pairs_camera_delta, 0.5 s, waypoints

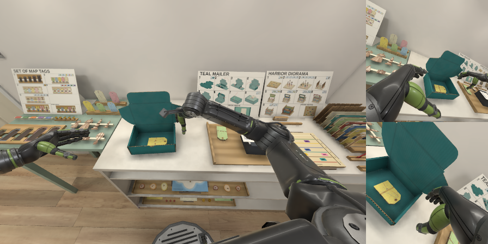R -9 18 604, 0 72 69, -31 -66 69, 69, tips 15 5 125, 21 89 125, 4 89 125, -12 89 122, -27 92 108. L -377 77 446, 89 17 43, 22 67 -71, 96, tips 15 12 123, 21 -106 124, 4 -107 126, -13 -107 122, -28 -103 103. Base. Camera 1402, 0 -73 -69

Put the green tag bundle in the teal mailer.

R: position x=+149 y=-21 z=+18 rotation rx=-0.3 ry=-24.1 rz=-23.1 grip=+1 thumb thumb_x=+0 thumb_y=-1 thumb_z=+0 index index_x=+0 index_y=+0 index_z=+0 middle middle_x=+0 middle_y=+1 middle_z=+0 ring ring_x=+0 ring_y=+0 ring_z=+0 little little_x=+0 little_y=+0 little_z=+0 | L: position x=+0 y=+0 z=+0 rotation rx=+0.0 ry=+0.0 rz=+0.1 thumb thumb_x=+1 thumb_y=+0 thumb_z=+0 index index_x=+0 index_y=+0 index_z=+0 middle middle_x=+0 middle_y=+0 middle_z=+0 ring ring_x=+0 ring_y=+1 ring_z=+0 little little_x=+0 little_y=-2 little_z=-1 | base forward=+0 left=+0 turn_left=+0.0
